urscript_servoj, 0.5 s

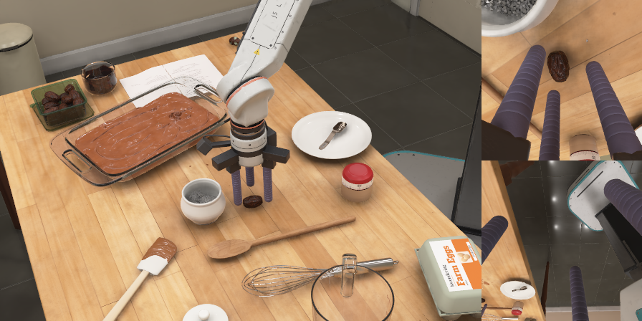R joints 124 21 77 113 92 94 -123, 434 41 252, 0 0 -100, 0 -100 0, 116. L joints 137 48 -49 73 26 -55 -31, 349 824 31, -1 0 -100, 44 -90 0, 53. Torso joints 786. Camera -8 1716 892, 30 -72 -63, -94 -35 -5
servoj([2.1669, 0.3652, 1.3400, 1.9728, 1.5970, 1.6367, -2.1436]) # right
rq_move(0) # right
servoj([2.3918, 0.8336, -0.8488, 1.2783, 0.4621, -0.9630, -0.5394]) # left
rq_move(138) # left
set_torso([0.786])

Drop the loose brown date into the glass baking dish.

servoj([2.3666, 0.8553, -0.8247, 1.2722, 0.4530, -0.9297, -0.5522]) # left
